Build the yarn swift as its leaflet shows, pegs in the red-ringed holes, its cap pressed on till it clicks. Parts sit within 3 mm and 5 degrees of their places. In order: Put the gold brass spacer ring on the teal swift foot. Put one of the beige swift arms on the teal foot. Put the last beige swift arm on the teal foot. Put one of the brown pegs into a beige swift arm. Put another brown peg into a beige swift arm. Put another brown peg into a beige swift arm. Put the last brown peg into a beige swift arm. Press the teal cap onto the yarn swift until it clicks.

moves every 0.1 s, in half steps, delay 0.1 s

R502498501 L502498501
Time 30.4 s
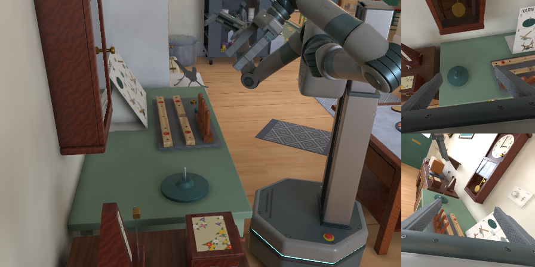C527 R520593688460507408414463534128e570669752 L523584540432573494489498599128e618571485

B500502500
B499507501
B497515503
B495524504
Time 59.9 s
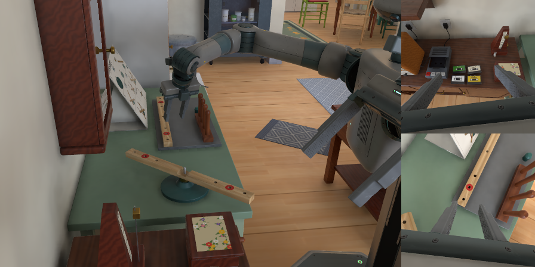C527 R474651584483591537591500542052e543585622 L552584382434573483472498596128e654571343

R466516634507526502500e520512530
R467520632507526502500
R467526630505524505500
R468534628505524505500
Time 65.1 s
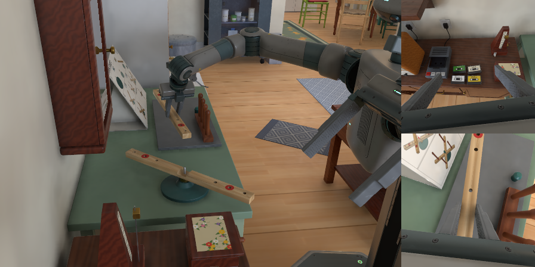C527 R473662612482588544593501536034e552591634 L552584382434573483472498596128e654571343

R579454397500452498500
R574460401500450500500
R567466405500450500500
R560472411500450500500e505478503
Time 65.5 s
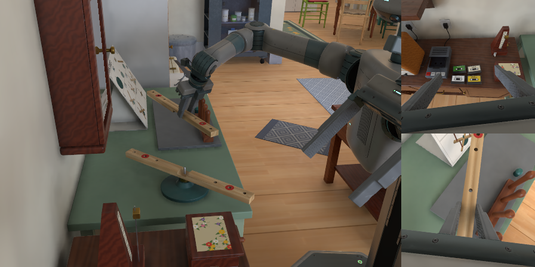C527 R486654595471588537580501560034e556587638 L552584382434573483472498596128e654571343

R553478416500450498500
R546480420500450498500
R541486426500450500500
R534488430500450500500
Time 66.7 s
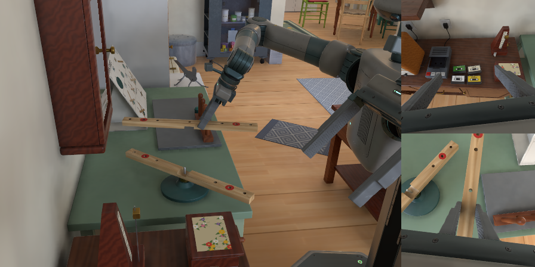C527 R500649558453588501501499600034e556583638 L552584382434573483472498596128e654571343

R490500451498452500500e500502500
R485498450498452500500
R483498451499452502500
R483498449499452502500
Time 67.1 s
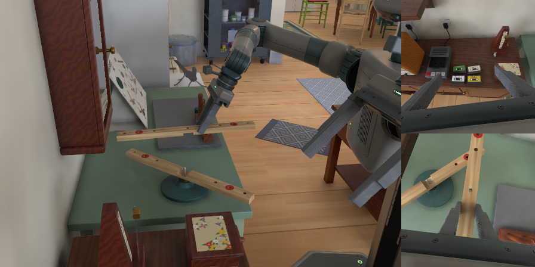C527 R499649550455589489476500597034e556583638 L552584382434573483472498596128e654571343

R480500447499452502500
R478500448500452500500
R478500446500450500500
R476502444499450502500e477506475
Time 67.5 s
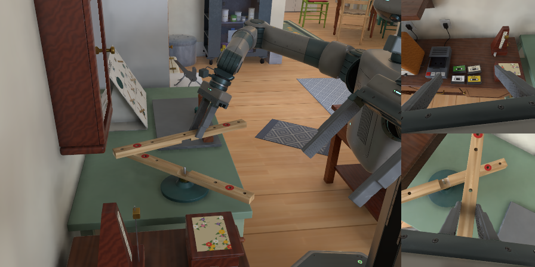C527 R495650541460589477449500586034e554585636 L552584382434573483472498596128e654571343

R475506442499452502500e474508471
R476510444499456502500e471510466
R479516450499460502500e470518464
R483522457499466502500e473522468
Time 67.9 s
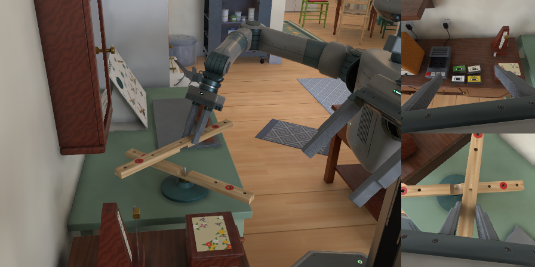C527 R491651532468589466427500568034e550586631 L552584382434573483472498596128e654571343

R488524468499474502500e479524474
R494518483e488516485
hold
hold
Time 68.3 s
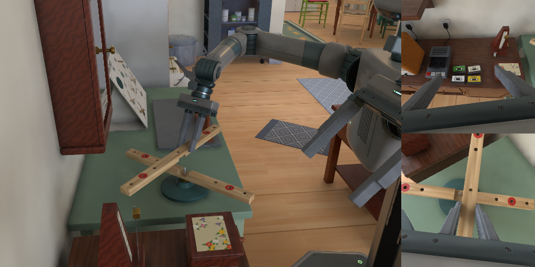C527 R488655525474588461416500555034e546589626 L551584382434573483472498596128e654571343

hold
hold
hold
R516504492
R531510484
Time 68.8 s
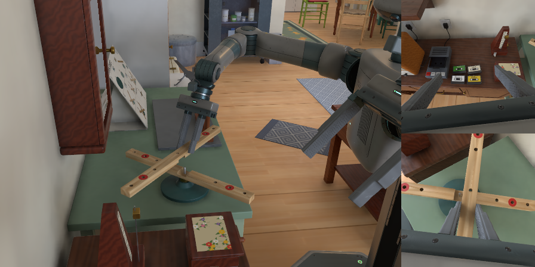C527 R488656525474588461416500555034e546589626 L552584382434573483472498596128e654571343

R538520480
R533524483
R520526491
R510526498
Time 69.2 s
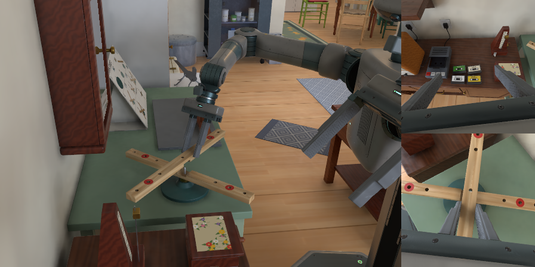C527 R493659522474588461416499555034e545591626 L552584382434573483472498596128e654571343

R504524501
R502524501
R502524501
R502524501
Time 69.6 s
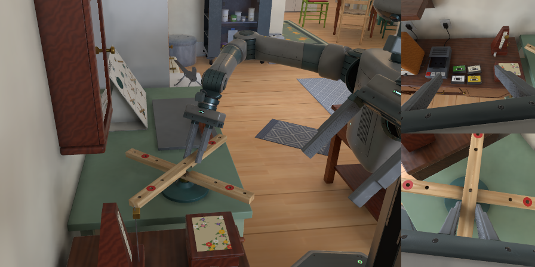C527 R494663522474588461416500555034e545594626 L551584382434573483472498596128e654571343

R502528501
R500530502e497512495
R500524502e497508495
Re500504498
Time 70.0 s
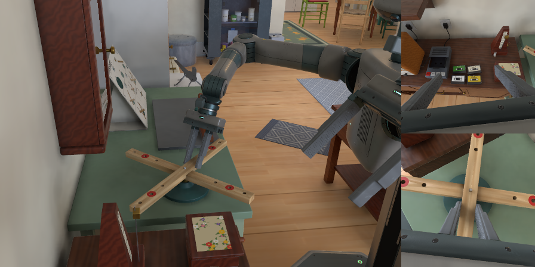C527 R494668522474588461416500555034e545596625 L552584382434573483472498596128e654571343

hold
hold
hold
hold
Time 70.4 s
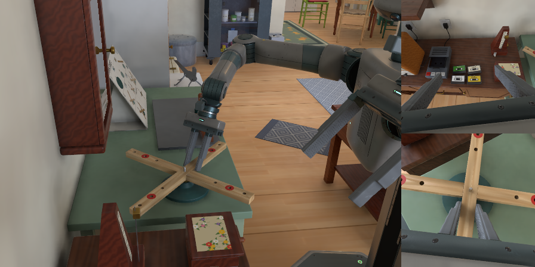C527 R494670522474588461416500555034e545597625 L552584382434573483472498596128e654571343

R502500501500500500518
hold
hold
hold
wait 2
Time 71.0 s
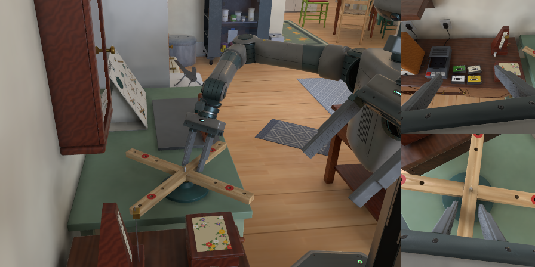C527 R494670522474588461416500555052e545597625 L552584382434573483472498596128e654571343

R504488509500502500500
R512474522500508500500
R520454546500518500500
R528438571502530500500
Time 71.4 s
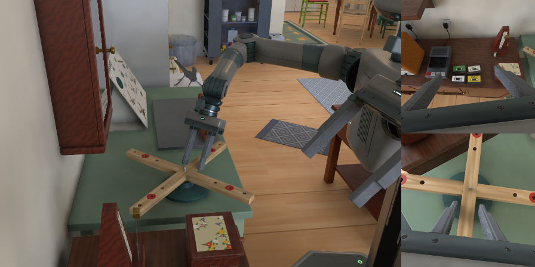C527 R494668523473588461418500557052e545596626 L551584382434573483472498596128e654571343

R527430592501538498497
R526432603501544498500
R524440610501546498500e561460561
R522448612501548498500
